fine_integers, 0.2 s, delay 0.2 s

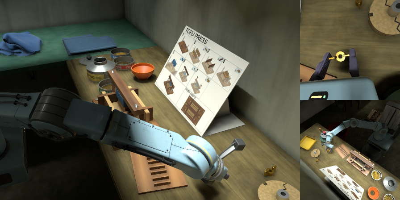R 716 -414 61, 66 16 -74, 24 -97 0, 48. Camera 310 -851 669, 32 78 -54, 92 -38 0
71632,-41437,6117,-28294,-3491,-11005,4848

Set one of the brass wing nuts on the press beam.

70398,-36208,14171,-27838,-4743,-10836,3923
